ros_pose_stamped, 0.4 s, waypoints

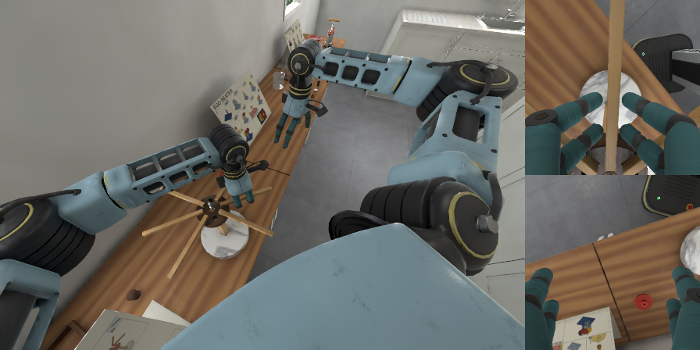R 443 -391 339, -1 0 -100, -26 97 1, 112, tips 18 -66 131, 19 67 131, -19 66 131, -19 -66 131. L 366 -135 260, -1 -2 -100, -99 17 1, 18, tips 19 17 131, 19 -17 131, -19 -17 131, -19 16 131. Base. Camera 114 -44 739, 48 -33 -81, -56 -83 0
right_pose: {position: {x: 0.4427, y: -0.3912, z: 0.3385}, orientation: {x: 0.131, y: -0.991, z: -0.002, w: 0.005}}
right_gripper: {position: 0.1117}
right_thumb: {thumb_x: 0.0183, thumb_y: -0.0663, thumb_z: 0.1313}
right_index: {index_x: 0.0186, index_y: 0.0666, index_z: 0.1315}
right_middle: {middle_x: -0.0186, middle_y: 0.0658, middle_z: 0.1315}
right_ring: {ring_x: -0.0186, ring_y: -0.0658, ring_z: 0.1311}
left_pose: {position: {x: 0.3656, y: -0.1346, z: 0.2604}, orientation: {x: 0.643, y: -0.765, z: 0.002, w: 0.010}}
left_gripper: {position: 0.0178}
left_thumb: {thumb_x: 0.0186, thumb_y: 0.0166, thumb_z: 0.1310}
left_index: {index_x: 0.0186, index_y: -0.0173, index_z: 0.1310}
left_middle: {middle_x: -0.0186, middle_y: -0.0172, middle_z: 0.1311}
left_ring: {ring_x: -0.0186, ring_y: 0.0158, ring_z: 0.1311}
base: {forward: 0.0000, left: 0.0000, turn_left: 0.000}

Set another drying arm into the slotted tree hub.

right_pose: {position: {x: 0.4427, y: -0.3914, z: 0.3384}, orientation: {x: 0.131, y: -0.991, z: -0.002, w: 0.005}}
right_thumb: {thumb_x: 0.0182, thumb_y: -0.0662, thumb_z: 0.1309}
right_index: {index_x: 0.0186, index_y: 0.0665, index_z: 0.1315}
right_middle: {middle_x: -0.0186, middle_y: 0.0659, middle_z: 0.1310}
right_ring: {ring_x: -0.0186, ring_y: -0.0659, ring_z: 0.1310}
left_pose: {position: {x: 0.3658, y: -0.1354, z: 0.2719}, orientation: {x: 0.643, y: -0.765, z: 0.002, w: 0.010}}
left_gripper: {position: 0.0202}
left_thumb: {thumb_x: 0.0186, thumb_y: 0.0182, thumb_z: 0.1310}
left_index: {index_x: 0.0186, index_y: -0.0180, index_z: 0.1310}
left_middle: {middle_x: -0.0186, middle_y: -0.0169, middle_z: 0.1308}
left_ring: {ring_x: -0.0186, ring_y: 0.0179, ring_z: 0.1310}
base: {forward: 0.0001, left: 0.0003, turn_left: 0.000}
